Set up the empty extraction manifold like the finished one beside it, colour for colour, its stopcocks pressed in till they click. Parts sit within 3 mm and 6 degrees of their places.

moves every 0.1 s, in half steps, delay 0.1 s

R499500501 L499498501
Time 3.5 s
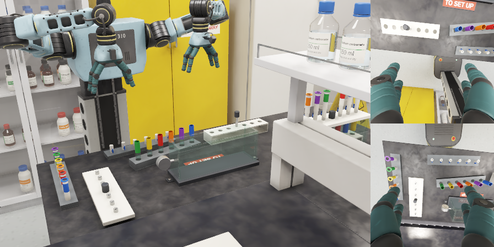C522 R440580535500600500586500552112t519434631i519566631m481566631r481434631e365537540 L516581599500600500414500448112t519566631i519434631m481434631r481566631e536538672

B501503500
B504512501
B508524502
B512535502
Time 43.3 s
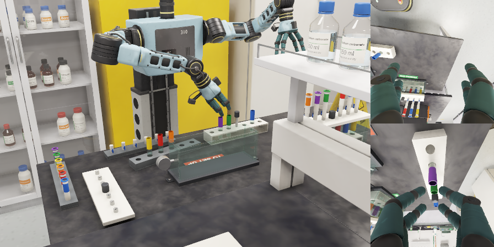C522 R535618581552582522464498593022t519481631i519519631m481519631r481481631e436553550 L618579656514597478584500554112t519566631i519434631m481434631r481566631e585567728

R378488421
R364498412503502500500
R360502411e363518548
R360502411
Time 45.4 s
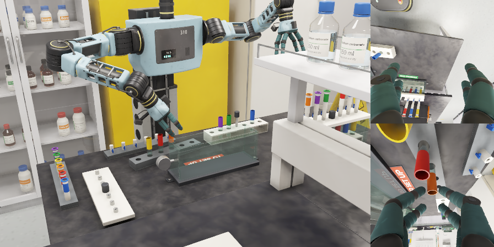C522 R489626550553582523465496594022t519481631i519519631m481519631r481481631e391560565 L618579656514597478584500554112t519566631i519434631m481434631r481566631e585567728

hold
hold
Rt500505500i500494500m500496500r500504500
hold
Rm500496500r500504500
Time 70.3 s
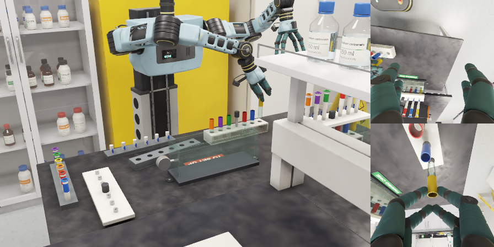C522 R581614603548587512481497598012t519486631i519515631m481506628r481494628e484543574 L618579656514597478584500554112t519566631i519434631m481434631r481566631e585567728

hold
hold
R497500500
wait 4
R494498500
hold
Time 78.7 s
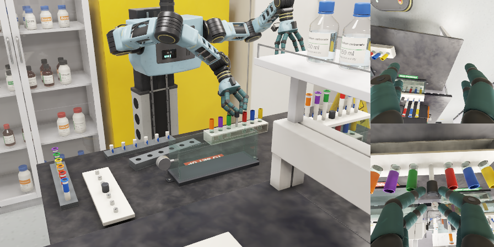C522 R552623588532575443590496544019t519482631i519518631m481518631r481482631e486541576 L618579656514597478584500554112t519566631i519434631m481434631r481566631e585567728

Rt500499500i500501500m500496500r500504500
Rm500496500r500504500
R499498501m500496500r500504500
Rm500496500r500504500
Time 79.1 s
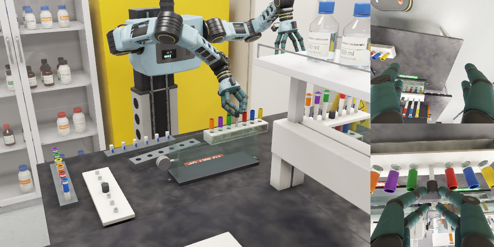C522 R552623588532575443590495544020t519483631i519518631m481514631r481487631e486541576 L618579656514597478584500554112t519566631i519434631m481434631r481566631e585567728

Rm500496500r500504500
Rm500496500r500504500
Rm500496500r500504500
Rm500496500r500504500
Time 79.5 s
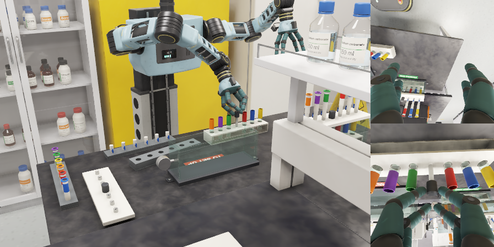C522 R552623588532575443590495544020t519482631i519518631m481509631r481491631e486541576 L618579656514597478584500554112t519566631i519434631m481434631r481566631e585567728

Rm500496500r500504500
Rt500512495i500481492m500483491r500517491
Rt500504500i500495500m500497500r500503500
Rt500501500i500497499m500496498r500504498
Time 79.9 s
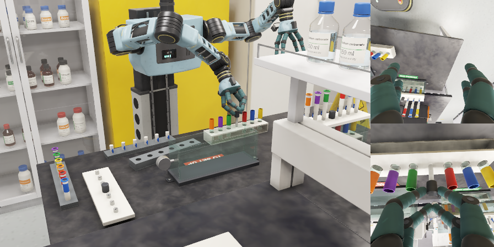C522 R552623588532575443590495544015t519484630i519515630m481506631r481495631e486541576 L618579656514597478584500554112t519566631i519434631m481434631r481566631e585567728

Rt500513495i500478490m500477487r500523487
Rt500526486i500461475m500462470r500538470
R497496500t500531481i500456465m500457460r500543460
R497482500r500542460
R497460500i500457465m500458460
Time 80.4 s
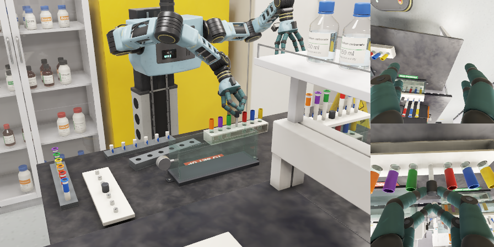C522 R552623588532575443590495544013t519485629i519514630m481505631r481496631e486541576 L618579656514597478584500554112t519566631i519434631m481434631r481566631e585567728

R494428497
R491400490
R482380468
R475372445500502500500e427436469
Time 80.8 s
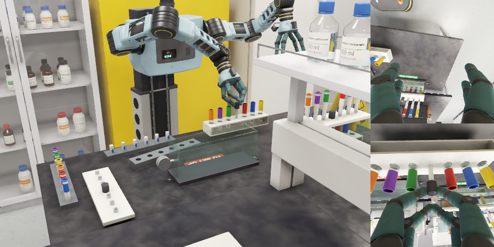C522 R552611587532576443590495544013t519486629i519514630m481505631r481496631e483536575 L618579656514597478584500554112t519566631i519434631m481434631r481566631e585567728

R461382414e410442460
R450400391e396456454
R443428371e388474447
R439452361e389492449
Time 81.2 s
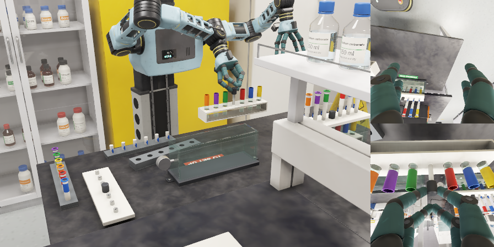C522 R546593573532576443590495544013t519486629i519514630m481505631r481496631e469526568 L618579656514597478584500554112t519566631i519434631m481434631r481566631e585567728

R437470355e392502455
R435478354499502501500e396510462
R434484352e401516468
R434486355e408520475
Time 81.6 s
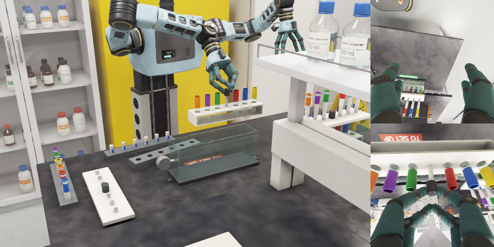C522 R536588549531576443590495543013t519486629i519514630m481505631r481496631e450526560 L618579656514597478584500554112t519566631i519434631m481434631r481566631e585567728

R436488361499502499500e419522482
R441490372
R454500401
R468508432
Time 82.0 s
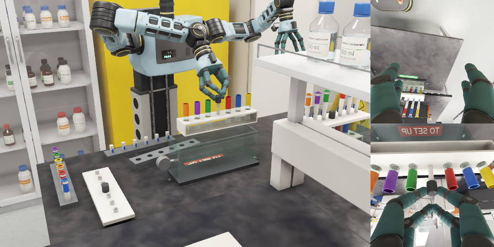C522 R527587526531576443590495543013t519486629i519514630m481505631r481496631e436529556 L618579656514597478584500554112t519566631i519434631m481434631r481566631e585567728

R481508464
R489504485499502501500
R494500497
hold
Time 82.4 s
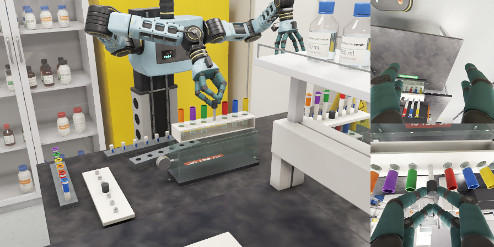C522 R524588519531575442591496542013t519486629i519514630m481505631r481496631e432532555 L618579656514597478584500554112t519566631i519434631m481434631r481566631e585567728

hold
R497502500501498499500
R497506500503496497500
hold
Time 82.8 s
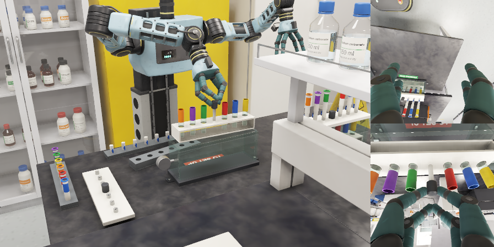C522 R524589519531575442590496542013t519486629i519514630m481505631r481496631e432532555 L618579656514597478584500554112t519566631i519434631m481434631r481566631e585567728

R497502503
hold
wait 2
Rt500529483i500456464
R496500501499498499500
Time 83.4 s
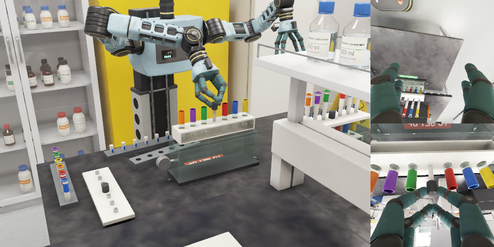C522 R524590519532576443590494544013t519486629i519514630m481505631r481496631e431533555 L618579656514597478584500554112t519566631i519434631m481434631r481566631e585567728

R496504501
R497508503
R497510503
R497510503
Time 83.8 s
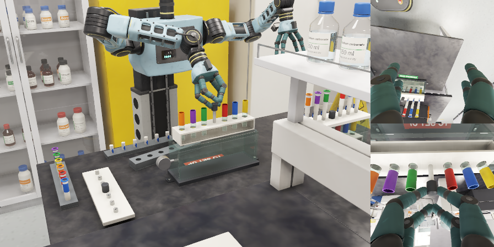C522 R524591519533575443589494544013t519486629i519514630m481505631r481496631e431533555 L618579656514597478584500554112t519566631i519434631m481434631r481566631e585567728

R497512503
R497512500
R497510500
R496506501
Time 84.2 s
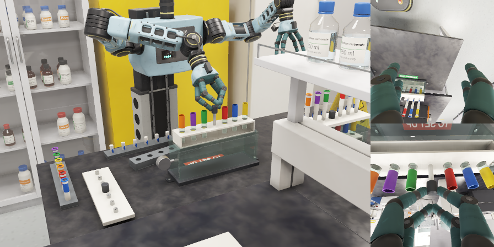C522 R524593519533575443589494544013t519486629i519514630m481505631r481496631e431534554 L618579656514597478584500554112t519566631i519434631m481434631r481566631e585567728

R497502503
R497500503
hold
hold
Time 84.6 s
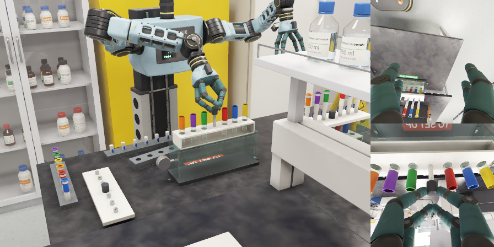C522 R524594519533575443589494544013t519486629i519514630m481505631r481496631e431534554 L618579656514597478584500554112t519566631i519434631m481434631r481566631e585567728

R496514501
R496532501
R496550501e513514494
R497558503
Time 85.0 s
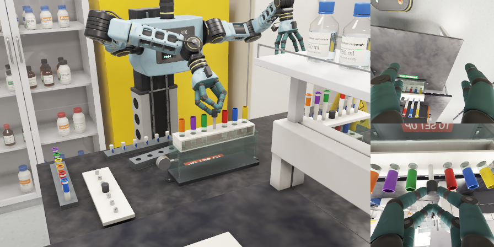C522 R524597519533575443589494544013t519486629i519514630m481505631r481496631e432535554 L618579656514597478584500554112t519566631i519434631m481434631r481566631e585567728

R497562503
R497564503499500501500
R497566503
R497564503
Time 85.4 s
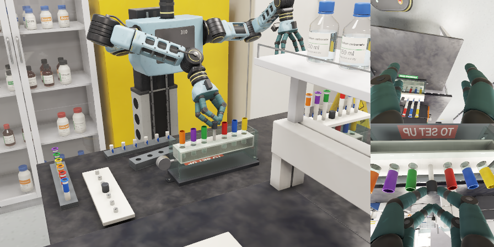C522 R524608519533575443590495544013t519486629i519514630m481505631r481496631e434539552 L618579656514597478584500554112t519566631i519434631m481434631r481566631e585567728

R496556501
R496546501
R496536501
R497526503
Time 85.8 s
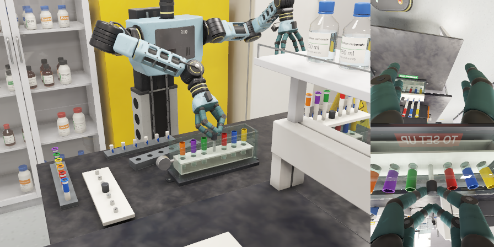C522 R524617519532575442590495544013t519486629i519514630m481505631r481496631e436543551 L618579656514597478584500554112t519566631i519434631m481434631r481566631e585567728

hold
R497506503
hold
hold
